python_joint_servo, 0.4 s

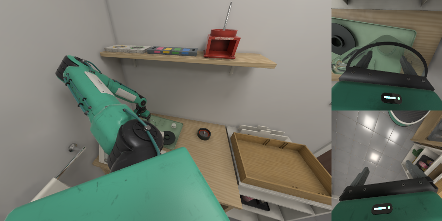R joints 29 67 -33 124 -107 100 -136, 442 -370 218, 0 0 -100, 0 100 0, 110. L joints 59 119 -107 102 98 -45 22, 148 728 119, -1 0 -100, -70 71 1, 83. Torso joints 766. Base. Head 68 39. Camera 84 82 748, 28 72 -63, 93 -37 0
right.servo_j([0.509, 1.169, -0.568, 2.163, -1.874, 1.744, -2.368])
right.gripper.move(0.110)
left.servo_j([1.033, 2.077, -1.865, 1.786, 1.708, -0.782, 0.388])
left.gripper.move(0.083)
torso.move(0.766)
base.move(0.000, 0.000, 0.000)
head.move(1.194, 0.679)

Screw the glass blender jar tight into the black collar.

right.servo_j([0.509, 1.167, -0.569, 2.161, -1.875, 1.745, -2.369])
left.servo_j([0.987, 2.133, -1.664, 1.875, 1.710, -0.926, 0.498])
left.gripper.move(0.092)
